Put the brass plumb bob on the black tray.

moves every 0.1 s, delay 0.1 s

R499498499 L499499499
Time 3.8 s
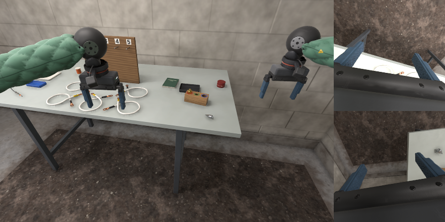C537 R611592394500600500400500508110e680555289 L446589374500600500400500508110e335561321

R492500504501502499500
R481502513504506498500
R469504522506510496500
R460506528507513494492
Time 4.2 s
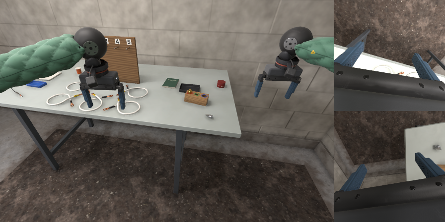C537 R606593398502600503401502514110e678555293 L446589374500600500400500508110e335561321

R455507532508515494500 L499499499
R455507532509515494483
R455507531510515494500e463501546
R457507531509514494492e460499544 L500498498
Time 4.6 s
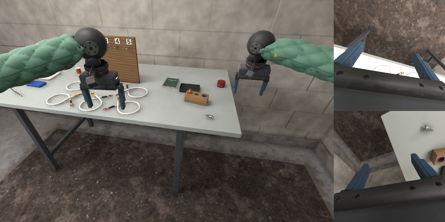C537 R587597412513598513407508536093e667556309 L446590374500600500400500508110e335561321

R455507532509514494500
R456508532509515494491
R456506533510515495500
R458509532509514494492
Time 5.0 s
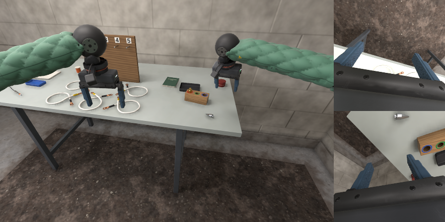C537 R568600427526594521419509557076e650554327 L446588374500600500400500508110e335561321

R459508531509514494500
R459508532509514494491
R460510533509515494500
R460511533510515494496
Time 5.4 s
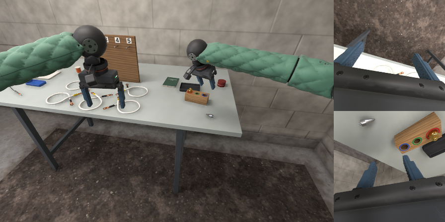C537 R550604441539588526434508575059e628554343 L446588373500600500400500508110e336561321

R462512533510514494500
R464513534509514494500
R471515531507512495500
R479516526505508497500
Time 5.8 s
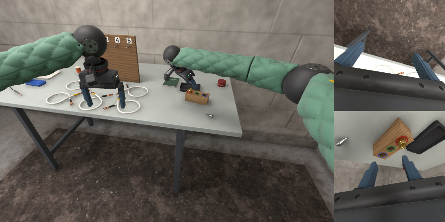C537 R533611456553581526453503588055e601556354 L447588373500600500400500508110e336561321

R491511516503504499500
R499503506
R502498500501499500500
hold
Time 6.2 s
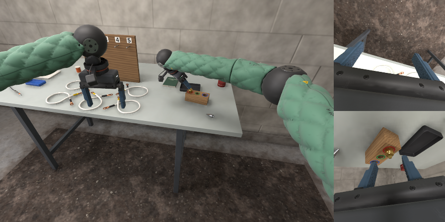C537 R529615462556579526458500591055e588559357 L447588373500600500400500508110e337561321

hold
R500499500
R502501500
R507508502
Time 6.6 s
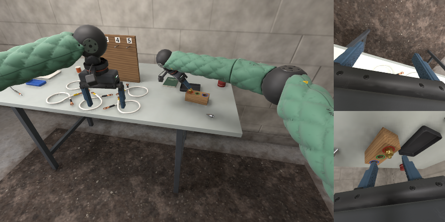C537 R529615463556579526457500590055e588559358 L447588373500600500400500508110e336561321

R513515505500500500493
R515519506
R514517505501500500487
R510512502
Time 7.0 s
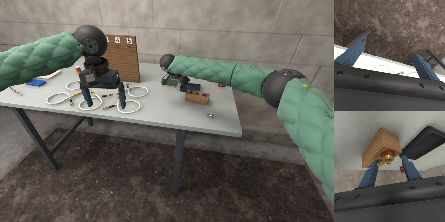C537 R534622465556579526457500590044e589562357 L447588373500600500400500508110e336561321

R506506501
R503501500500500501500
hold
hold
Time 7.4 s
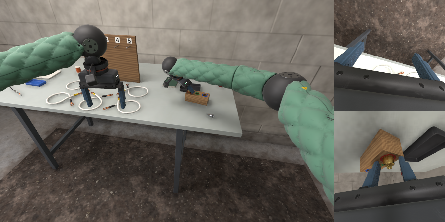C537 R536625466555579527457500590042e590564357 L447588373500600500400500508110e336561321

R501499499500500500460
R501499499500500500460
R501498499500500500464
hold
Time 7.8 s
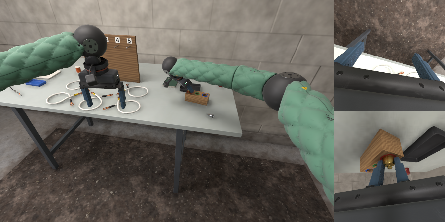C537 R536625466555579526457500590024e590564357 L447588373500600500400500508110e336561321

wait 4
R501497498
R501496497
hold
hold
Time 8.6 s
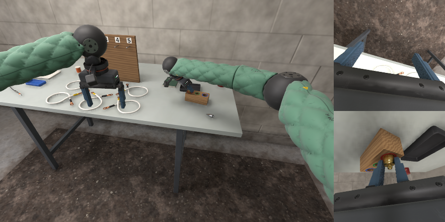C537 R536625466555579527457500590023e590564357 L447588373500600500400500508110e336561321

hold
R501494499
R501489499
R501481498
R500475498
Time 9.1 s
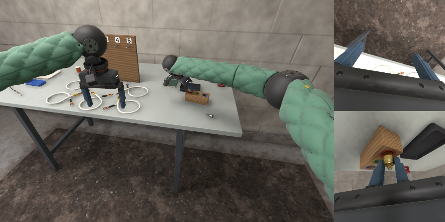C537 R536622466555579526457500590023e590563357 L447588373500600500400500508110e336561320

R500472498
R501475498
R501484499
hold
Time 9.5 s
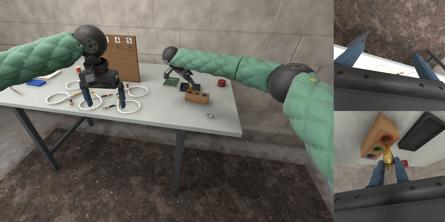C537 R536612465555579527457500590023e591557357 L447588373500600500400500508110e336561321

hold
R501498499
R501498499
R502498502500502504500
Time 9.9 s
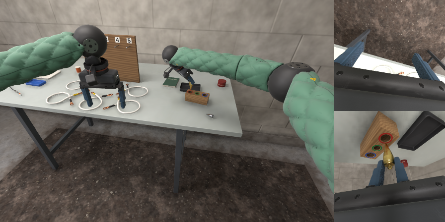C537 R536611466555579526457500590023e591557357 L447588373500600500400500508110e336561321

R503499506500505508500
R505500509500507512500
R505501512501508515500
R505501513501509516500
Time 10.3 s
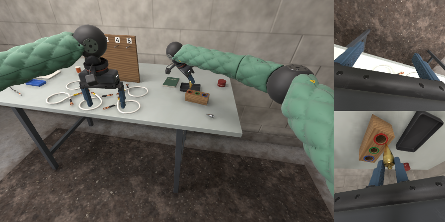C537 R537612469546586522465495594023e591558357 L447588373500600500400500508110e336561321

R505501513501509516500
R505502513501509516500
R505502512501509516500
R505503512500509516500
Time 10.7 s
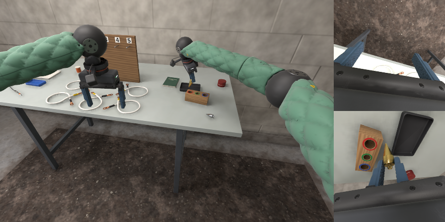C537 R539614475527595518481487597023e591562357 L447588373500600500400500508110e336561321

R505504511500509516500
R504505511501509516500
R504505511501509515500
R504505511501509516500
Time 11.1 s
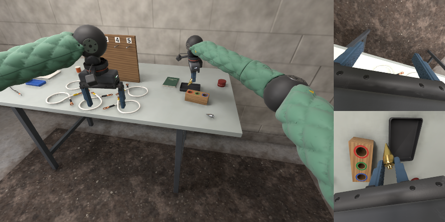C537 R541616481506599516498484599023e591566356 L447588373500600500400500508110e336561320

R504506511501509516500
R504506510501508516500
R503506510500509516500
R503508510500509516500
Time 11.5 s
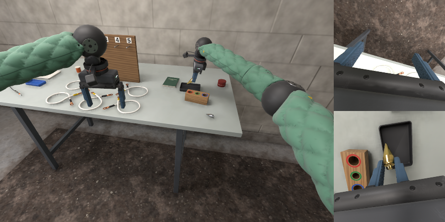C537 R542619487484597517515486598023e590570356 L447588373500600500400500508110e336561320

R502509509501509516500
R503509508501509516500
R503510507501509516500
R502510506501509516500
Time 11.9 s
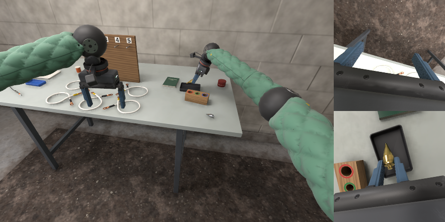C537 R543624492464591520531491595023e590576356 L447588373500600500400500508110e336561320

R502510504501509515500
R502510503500508514500
R501507502500505511500
R500503499501503506500
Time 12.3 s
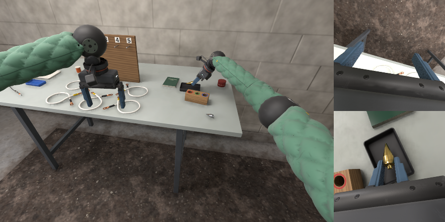C537 R543630495448582526543499590023e591583354 L447588373500600500400500508110e336561320

hold
hold
R502497497
hold
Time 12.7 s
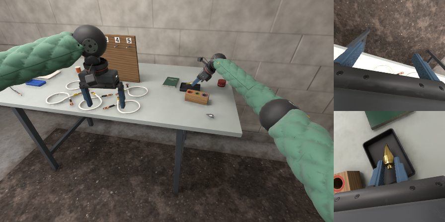C537 R543631495446580527545500589023e592585353 L447588373500600500400500508110e336561320

R501497498
R501498498
R501501497
R501503497
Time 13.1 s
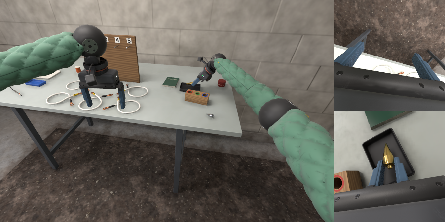C537 R543631495446580527545500589023e591585354 L447588373500600500400500508110e336561320

R501503497
R501503497
R501503497500500500500
R501503497
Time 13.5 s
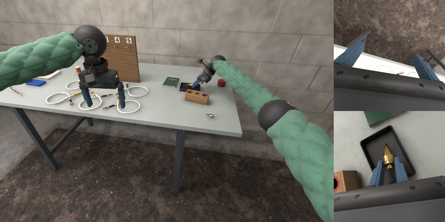C537 R543634495446580527545500589023e591586353 L447588373500600500400500508110e336561320

R501502497
R501503497
R501503497
R500502497
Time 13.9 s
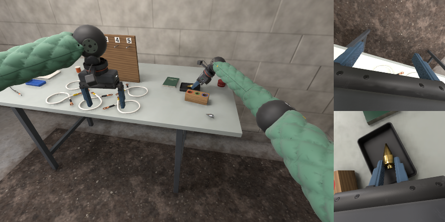C537 R543636495446580527545500589023e590586354 L447588373500600500400500508110e336561320

R500500496
R501497496
hold
hold
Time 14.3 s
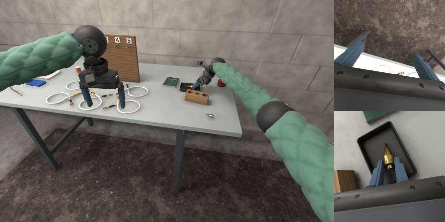C537 R544636495446580527545500589023e590587354 L447588373500600500400500508110e336561320

hold
R500497497
hold
R500497497500500500514
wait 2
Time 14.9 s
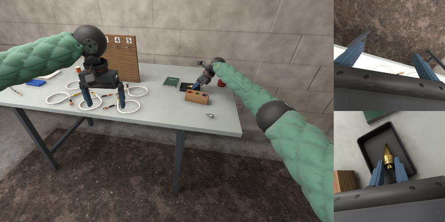C537 R543636495446580527545500589025e590587354 L447588373500600500400500508110e336561320

hold
R502492496
R504483496
R508472495500500500506
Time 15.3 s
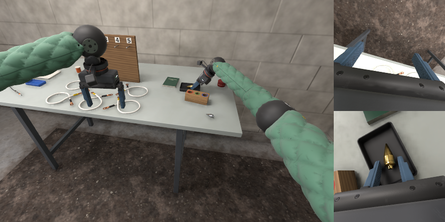C537 R543636495446580527545500589037e590586353 L447588373500600500400500508110e336561320

R511464493
R513459492500500501522
R513457492
R512462493500500500516
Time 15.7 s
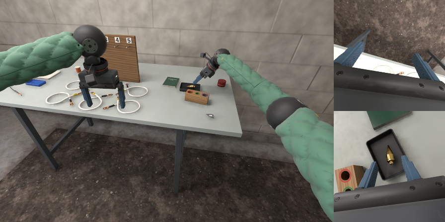C537 R547622493446580527545500589059e598582352 L447588373500600500400500508110e336561320

R510469494
R506480495
R503491497
R502497498
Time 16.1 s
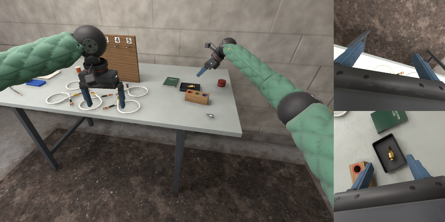C537 R551609491447580527545500589075e604577352 L446588373500600500400500508110e336561320

hold
hold
hold
hold
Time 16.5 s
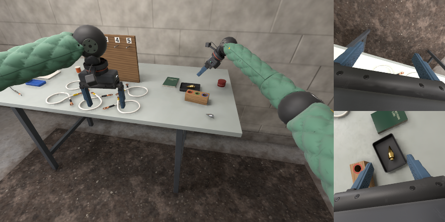C537 R551609491446580527545500589075e604577351 L447588373500600500400500508110e336561320

hold
hold
hold
hold
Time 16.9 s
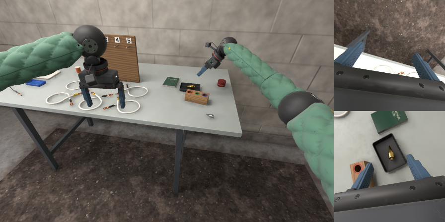C537 R551609491446580527545500589075e604577352 L446588373500600500400500508110e336561320

hold
hold
hold
hold
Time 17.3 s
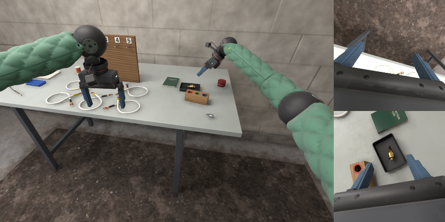C537 R551609491446580527545500589075e604577351 L446588373500600500400500508110e336561320

done
